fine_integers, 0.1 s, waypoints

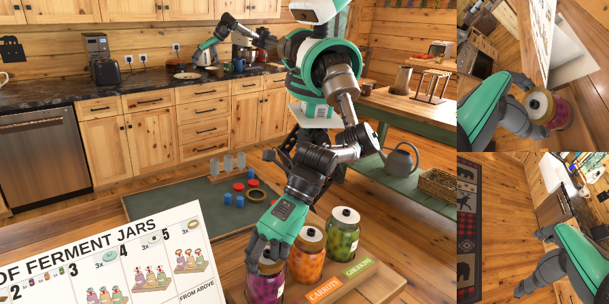R 432 -215 1273, 0 0 -100, 100 -7 0, 96, tips 15 -12 123, 21 106 124, 4 106 125, -13 107 122, -28 104 102. L 272 772 1082, 0 -1 -100, -74 -67 0, 78, tips 15 0 125, 24 -93 125, 7 -93 125, -10 -40 62, -22 -39 58. Base. Camera 371 1212 1547, -3 -89 -46, -100 3 1
43238,-21505,127289,-23010,-21380,97,9600,1496,-1206,12306,2111,10567,12423,395,10633,12532,-1254,10670,12162,-2814,10437,10222,27230,77192,108154,28654,-12766,44,7788,1477,24,12471,2352,-9269,12550,668,-9260,12540,-998,-3972,6192,-2175,-3894,5753,0,0,0

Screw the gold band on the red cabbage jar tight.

43286,-21545,127292,-22967,-21428,65,9600,1492,-1200,12307,2112,10562,12425,393,10631,12533,-1256,10666,12164,-2815,10434,10224,27302,77026,108107,30110,-8548,-5,7772,1449,-15,12490,2438,-9235,12548,666,-9247,12541,-987,-3967,6353,-2099,-3922,5902,26,41,9
